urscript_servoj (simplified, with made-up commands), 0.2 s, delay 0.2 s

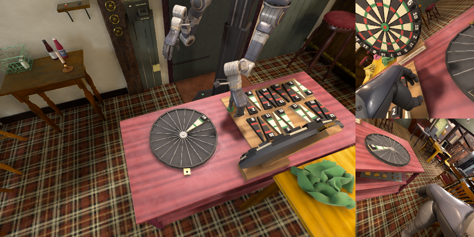R joints 91 22 -69 142 32 -107 4, 335 -267 184, 0 0 -100, 100 0 0, 96, tips 15 -12 123, 21 106 124, 4 106 125, -13 107 122, -28 104 102. L joints -12 29 5 90 -35 -98 52, 536 235 102, 0 0 -100, -57 -82 0, 36, tips 15 -21 124, 24 -72 125, 6 -72 125, -10 -40 66, -21 -39 60. Torso joints 601. Base. Camera 1195 283 887, -49 -31 -82, -50 87 -3
right: servoj([1.5924, 0.3760, -1.2079, 2.4723, 0.5508, -1.8720, 0.0760])
right: rq_move(0)
right: set_thumb([0.015, -0.012, 0.123])
right: set_index([0.021, 0.106, 0.124])
right: set_middle([0.004, 0.106, 0.125])
right: set_ring([-0.013, 0.107, 0.122])
right: set_little([-0.028, 0.104, 0.102])
left: servoj([-0.2143, 0.5042, 0.0803, 1.5682, -0.6104, -1.7044, 0.9078])
left: rq_move(160)
left: set_thumb([0.015, -0.021, 0.124])
left: set_index([0.024, -0.072, 0.125])
left: set_middle([0.006, -0.072, 0.125])
left: set_ring([-0.010, -0.040, 0.066])
left: set_little([-0.021, -0.039, 0.060])
set_torso([0.601])
set_base([0.000, 0.000, 0.0000])

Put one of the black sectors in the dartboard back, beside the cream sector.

right: servoj([1.5915, 0.3765, -1.2085, 2.4714, 0.5495, -1.8713, 0.0763])
left: servoj([-0.0429, 0.3396, 0.1555, 1.7703, -0.4486, -1.5760, 0.5842])
left: rq_move(159)
left: set_thumb([0.016, -0.022, 0.124])
set_base([0.000, 0.000, -0.0002])
